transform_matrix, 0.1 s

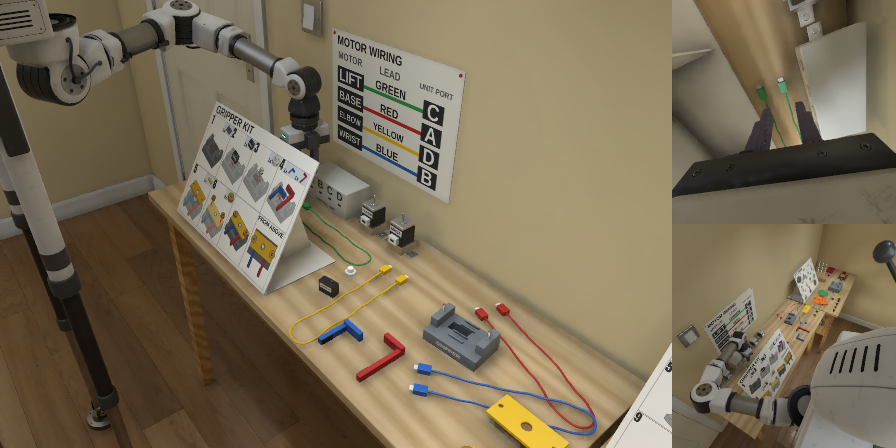R 707 -200 114, 0 0 -100, 99 -13 0, 32. Base. Camera 6 -1205 766, 52 65 -55, 78 -62 0
matrix: 0.126 0.992 0.001 0.707 0.992 -0.126 0.003 -0.200 0.003 0.000 -1.000 0.114; gripper: 0.032
base: 0.000 0.000 0.000

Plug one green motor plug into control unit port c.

matrix: 0.071 0.997 0.005 0.711 0.997 -0.071 0.005 -0.199 0.005 0.005 -1.000 0.072
